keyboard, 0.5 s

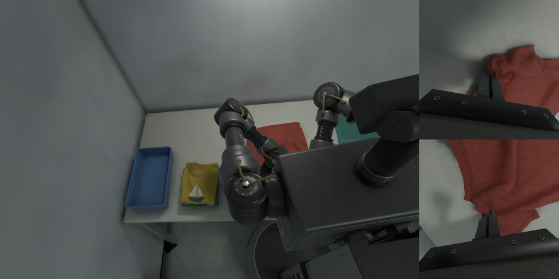R 332 1047 414, 0 99 17, 1 -17 98, 2. L 114 1047 417, 0 99 17, 2 -17 99, 4. Base. Camera 1074, -12 83 55, 99 14 0

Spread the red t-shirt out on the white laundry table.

R> d11 f2 s2 x2 L> a31 f1 s1 z2
